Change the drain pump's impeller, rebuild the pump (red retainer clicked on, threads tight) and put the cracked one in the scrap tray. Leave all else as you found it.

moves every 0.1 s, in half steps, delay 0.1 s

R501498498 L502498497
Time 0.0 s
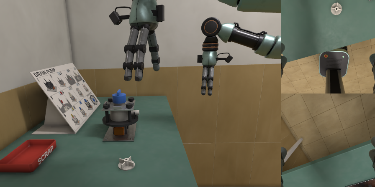C514 R567543440500600500462500408126t500425646i512574647m488574647e638506410 L502512359500600500538500592126t500575645i512426647m488426647e567480321

Lt500502499i500498499m500498499
Lt500510494i500490495m500490495
Lt500519488i500480489m500480489
Lt500523483i500476484m500476484
Lt500518485i500481486m500481486
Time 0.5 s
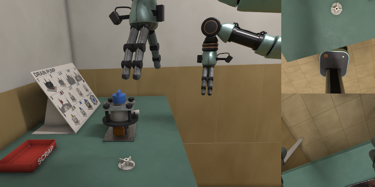C514 R567543440500600500462500408126t500425646i512574647m488574647e638506410 L502512359500600500538500592126t500588638i512413640m488413640e567480321

hold
hold
hold
L502500497501500503500t500499500i500501500m500501500
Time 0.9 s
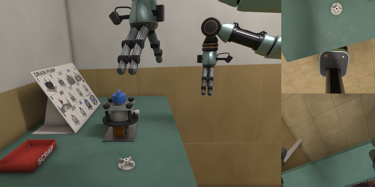C514 R567543440500600500462500408126t500425646i512574647m488574647e638506410 L502512359500600500538500592126t500602626i512400630m488400630e567480321

L504508479502500508500t500491508i500510506m500510506
L505520454503500514500t500488510i500513508m500513508
L505530428503502514500t500488510i500513508m500513508
L505540409502502508500t500489509i500510507m500510507
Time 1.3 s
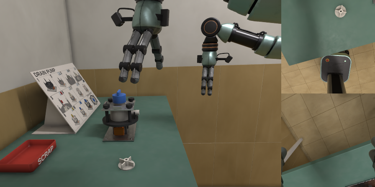C514 R567543440500600500462500408126t500425646i512574647m488574647e638506410 L502516352493600502538501592126t500593633i512410636m488410636e571486319

L504546399t500497503i500504503m500504503
L502548398501502498500t500496503i500503502m500503502
R501498498 L503546401500502496500t500496502i500502501m500502501
L504540411500502493500t500489506i500508504m500508504
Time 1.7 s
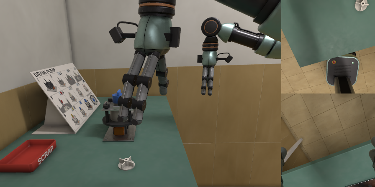C514 R567543439500600500462500408126t500425646i512574647m488574647e638506410 L502526331492600503540501592126t500586639i512417641m488417641e575497303

L502532428498502492500t500496502i500502501m500502501
L501522449497500493500t500490504i500508503m500508503
L502510473t500504498i500497499m500497499
hold
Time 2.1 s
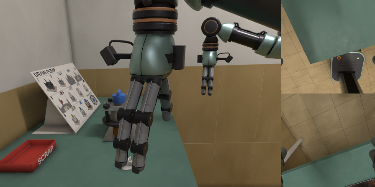C514 R567543439500600500462500408126t500425646i512574647m488574647e638506410 L502533317497600502540500592126t500577643i512423644m488423644e574501288

L503498499500500500500i500495498m500495498
hold
hold
B506498494
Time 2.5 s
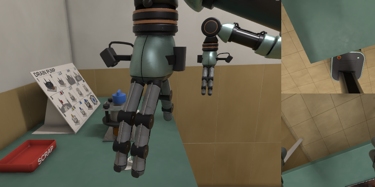C514 R567543440500600500462500408126t500425646i512574647m488574647e638506410 L503533316497600502540500592126t500583641i512418642m488418642e574501287

B517493483
B528488470
B538483460
B546479452
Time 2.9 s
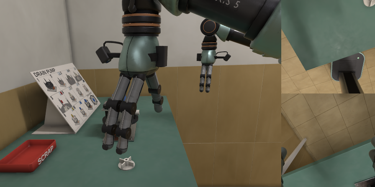C514 R568542450500600500456500410126t500425646i512574647m488574647e636506416 L496532332497600502546499589126t500584641i512418642m488418642e567501297

B552476446
B554475442
B553476443
B553476443
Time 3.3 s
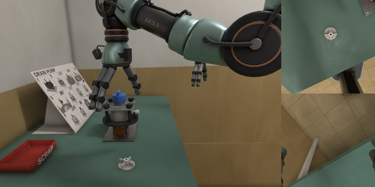C514 R573543484500600500441500419126t500425646i512574647m488574647e635506435 L482533379498600502560500580126t500584641i512418642m488418642e548501329

B547478450
B541481456
B532486465
B522490476
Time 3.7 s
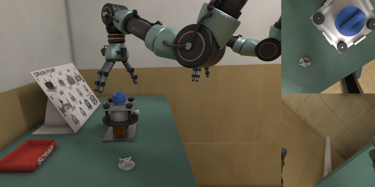C514 R583543510500600499430500429126t500425646i512574647m488574647e638506454 L478533420498600502571500570126t500584640i512418642m488418642e534501363

B510496489
hold
hold
hold
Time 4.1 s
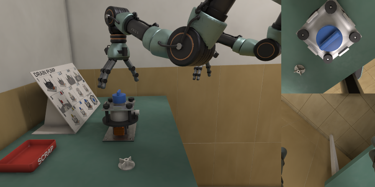C514 R586543515500600500428500431126t500425646i512574647m488574647e639506459 L478532428498600502574500568126t500584640i512418642m488418642e532501372

hold
hold
hold
hold
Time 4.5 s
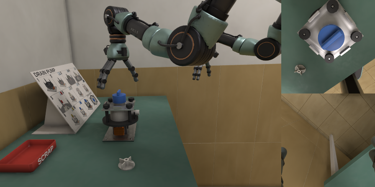C514 R585543515500600500428500431126t500425646i512574647m488574647e638506459 L477533428498600503574500568126t500584640i512418642m488418642e531501373

hold
hold
L505514496
L508532495498500499500
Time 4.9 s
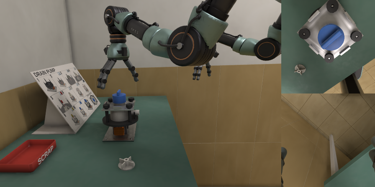C514 R585543515500600500428500431126t500425646i512574647m488574647e639506459 L478533428498600503574500568126t500584640i512418642m488418642e531501373

L513546494497500498500
L515550491497500498500
L514546490
L510534492499498497500
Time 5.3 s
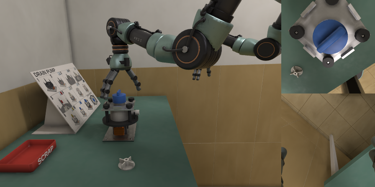C514 R585543515500600500428500431126t500425646i512574647m488574647e639506459 L480543426499600500574500568126t500584640i512418642m488418642e535503371

L508518495
L504504498500500500500
L501498498
hold
hold
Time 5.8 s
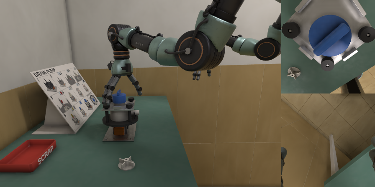C514 R585543515500600500428500431126t500425646i512574647m488574647e639506459 L481547426500600500573500568126t500584640i512418642m488418642e536504370

hold
L501496498
hold
L501496498
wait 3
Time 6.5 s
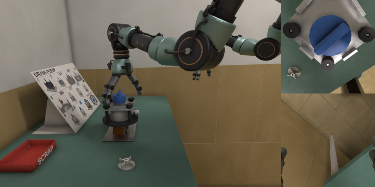C514 R585543515500600500428500431126t500425646i512574647m488574647e639506459 L481547426500600500573500568126t500584640i512418642m488418642e536504370

L503512499
L501526503
L498528503
L493524503
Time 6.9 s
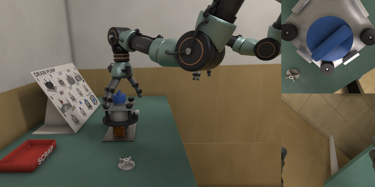C514 R585543515500600500428500431126t500425646i512574647m488574647e639506459 L481550426500600500573500568126t500584640i512418642m488418642e536504370

L478514494
L463502487
L472498506
L490500531
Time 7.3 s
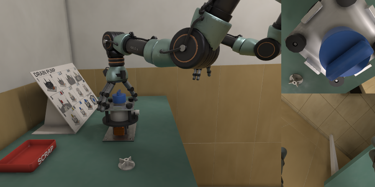C514 R585543515500600500428500431126t500425646i512574647m488574647e639506459 L475553425500600500573500568126t500584640i512418642m488418642e533502370

L484498537
L466496528
L458496507t500495503
L465498495t500492504
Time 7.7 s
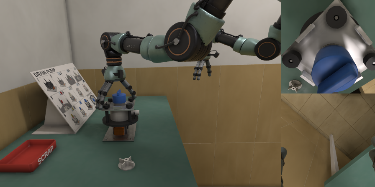C514 R586543515500600500428500431126t500425646i512574647m488574647e638506460 L472553432501600500574499567126t500589637i512418642m488418642e529498376

L501500522499498502500t500491505
L538498549t500490505
L554498526t500497502
L550498479t500501500
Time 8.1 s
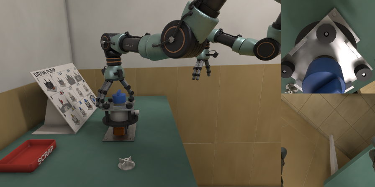C514 R585543515500600500428500431126t500425646i512574647m488574647e639506459 L473553438500600500574500568126t500581642i512418642m488413639e529496381

L553500455t500503499m500508505
L548500452m500513508
L510500445t500501499i500507504m500512506
L463496454i500513507m500504501
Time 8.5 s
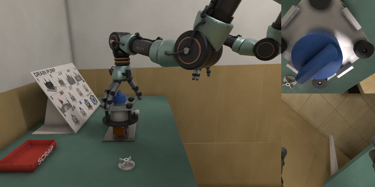C514 R585543515500600500428500431126t500425646i512574647m488574647e639506459 L481553430500600500574500567126t500583641i512409637m488417642e537503374

L459498491i500507503m500499499
L478502529i500502501
L481500538i500499500
L467496527
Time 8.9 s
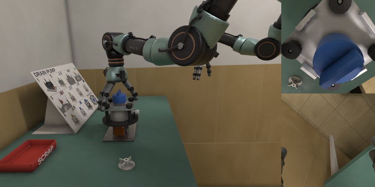C514 R586543515500600500428500431126t500425646i512574647m488574647e639506460 L475553429501600500575499567126t500587638i512419642m488418642e532501373

L463496503t500494504
L468496492t500493505
L502498520t500491505
L538498549t500490505
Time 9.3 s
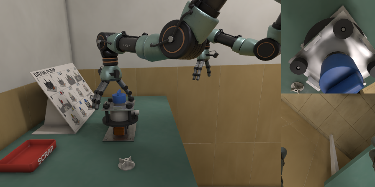C514 R585543515500600500428500431126t500425646i512574647m488574647e639506460 L469553433500600500573500568126t500587639i512418642m488418642e527497377

L551498524t500497502
L549498481t500502499
L554502454m500508505
L548498452m500514508
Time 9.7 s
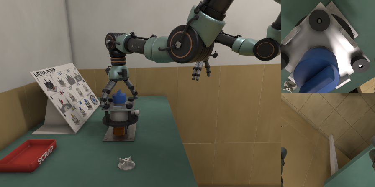C514 R585543515500600500428500431126t500425646i512574647m488574647e638506459 L477553435499600500574501567126t500582642i512416641m488408636e533499379

L512500446m500513507
L465496455i500513507m500504502
L460498489i500506503m500499499
L478502529i500501501
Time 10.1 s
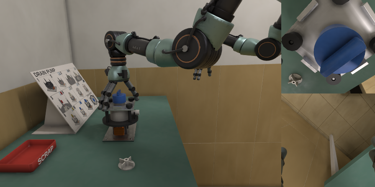C514 R586543515500600500428500431126t500425646i512574647m488574647e639506459 L476553425499600500574500568126t500583641i512418642m488420643e534503370

L480500537m500498499
L466496524
L463496503t500494503
L469496493t500492504
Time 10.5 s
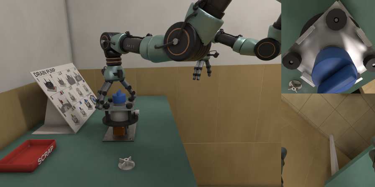C514 R586543515500600500428500431126t500425646i512574647m488574647e638506460 L472553432500600500574500567126t500589637i512417642m488418642e529498376

L500498519t500491505
L536498548t500491505
L551498527t500496502
L549498481t500501499
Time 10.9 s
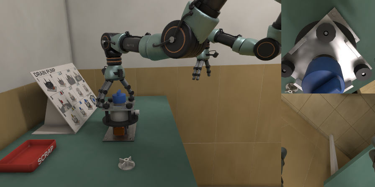C514 R585543515500600500428500431126t500425646i512574647m488574647e639506459 L473553438500600500573500568126t500581642i512417642m488413639e529496381

L556502455t500503498m500508504
L553498453t500503499m500513508
L531500453i500507503m500513507
L499498467i500514507m500504502
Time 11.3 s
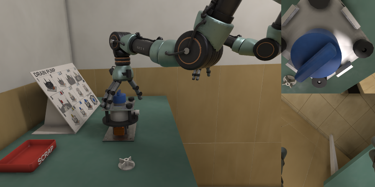C514 R585543515500600500428500431126t500425646i512574647m488574647e639506459 L482553430500600500574500567126t500583640i512408637m488417642e537503374

L487498483m500499500
Li500502501m500497499
Li500499500m500498499
L499498497
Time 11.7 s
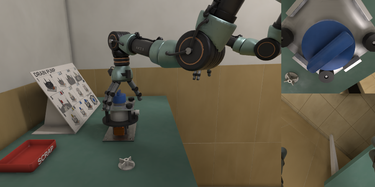C514 R585543515500600500428500431126t500425646i512574647m488574647e639506460 L480553427500600500573500568126t500584641i512419642m488418642e536504371

L499496494
L482496487
L466496486
L473498509
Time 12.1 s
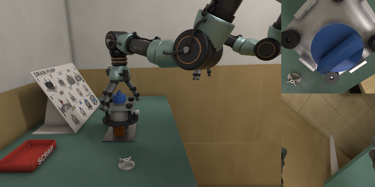C514 R586543515500600500428500431126t500425646i512574647m488574647e639506459 L477553425500600500573500568126t500583641i512418642m488418642e535503370

L489500533
L484498537
L466496528
L459498505t500494503
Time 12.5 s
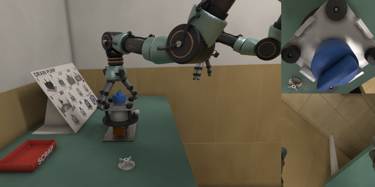C514 R586543515500600500428500431126t500425646i512574647m488574647e638506459 L474553431501600500575500567126t500589638i512418642m488418642e531500375

L466498493t500492504
L502500520t500491505
L538500549t500490505
L552498525t500496502
